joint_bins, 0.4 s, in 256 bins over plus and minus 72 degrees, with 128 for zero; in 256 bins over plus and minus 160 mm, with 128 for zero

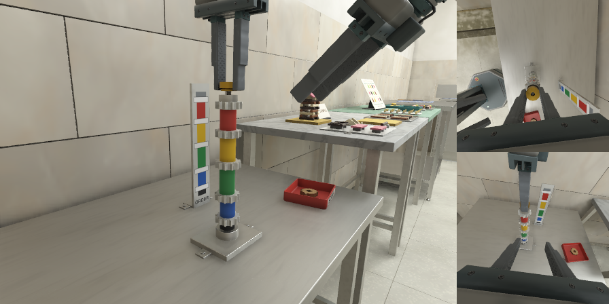R joints 131 -9 -101 114 -94 89 132, 499 116 311, 69 -14 -71, -20 -98 0, 66. L joints 114 25 -97 83 111 -96 -40, 649 130 323, 0 0 -100, 99 -13 0, 33. Torso joints 581. Base. Camera 385 588 318, 49 -84 -23, -86 -50 1

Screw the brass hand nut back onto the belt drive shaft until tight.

128 128 128 128 128 128 128 131 123 128 136 128 123 123 50 2 129 128 128 128
